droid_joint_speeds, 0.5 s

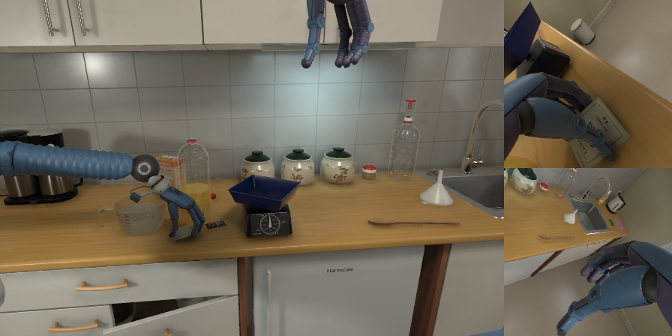R joints 134 15 -76 84 -91 104 -110, 623 101 1424, 0 0 -100, 100 0 0, 70, tips 15 -1 143, 23 84 142, 6 84 142, -10 85 137. L joints 45 106 -45 121 114 -45 -26, 510 566 916, 0 -1 -100, -80 61 -1, 51, tips 15 -8 144, 23 -73 142, 6 -75 142, -10 -73 138. Torso joints 273. Camera 214 -285 1412, 53 79 -31, 83 -56 -2

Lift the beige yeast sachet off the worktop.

[0.00, 0.00, 0.00, 0.00, 0.00, 0.00, 0.00, 0.40, 0.000, 0.000, 0.000, 0.000, 0.000, 0.000, 0.000, 0.000, 0.000, 0.000, 0.000, 0.000, 0.01, 0.00, 0.01, 0.00, 0.01, -0.01, 0.00, 0.75, 0.001, -0.020, 0.001, -0.002, 0.014, -0.002, 0.000, 0.010, -0.001, 0.000, 0.006, 0.000, 0.000]
